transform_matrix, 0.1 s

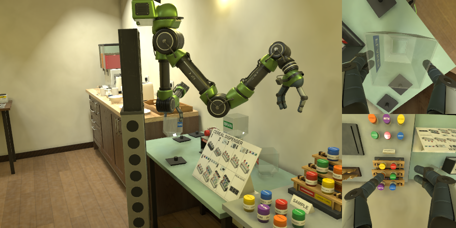R 563 -470 1220, 0 1 -100, -45 89 1, 65, tips 0 -41 145, 12 40 146, -12 40 146. L 133 487 962, -8 -24 -97, -89 46 -4, 105, tips 0 62 146, 12 -61 147, -12 -61 146. Base. Camera -9 -1707 1494, 6 97 -22, 100 -7 -4
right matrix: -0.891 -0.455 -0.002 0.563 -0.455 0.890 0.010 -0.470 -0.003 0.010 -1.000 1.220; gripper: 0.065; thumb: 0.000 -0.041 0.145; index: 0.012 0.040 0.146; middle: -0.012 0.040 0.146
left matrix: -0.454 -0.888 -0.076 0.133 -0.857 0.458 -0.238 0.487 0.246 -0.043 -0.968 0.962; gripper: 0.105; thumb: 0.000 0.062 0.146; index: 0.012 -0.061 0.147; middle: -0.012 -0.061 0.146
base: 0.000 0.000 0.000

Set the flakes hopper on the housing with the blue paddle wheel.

right matrix: -0.891 -0.455 -0.002 0.563 -0.455 0.890 0.012 -0.470 -0.004 0.011 -1.000 1.220; index: 0.012 0.041 0.146; middle: -0.012 0.041 0.146
left matrix: -0.638 -0.761 -0.115 0.169 -0.721 0.643 -0.258 0.489 0.270 -0.082 -0.959 0.980; gripper: 0.090; thumb: 0.000 0.042 0.148; index: 0.012 -0.041 0.149; middle: -0.012 -0.039 0.148
